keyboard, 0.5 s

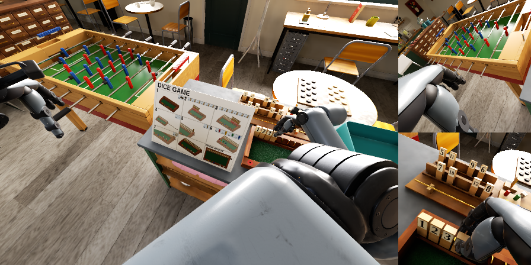R 368 548 397, -41 90 -13, 34 28 90, 9, tips 17 34 124, 25 60 124, 6 59 125, -14 43 56. L -363 270 244, 0 100 0, 56 0 -83, 96, tips 17 13 122, 29 -106 123, 6 -107 125, -18 -107 121. Base. Head -34 54. Camera 624, 0 81 59, 100 0 0

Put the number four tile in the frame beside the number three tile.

R> d4 r7 w2 z9 thumb -1 -15 3 index 1 10 1 middle 0 11 2
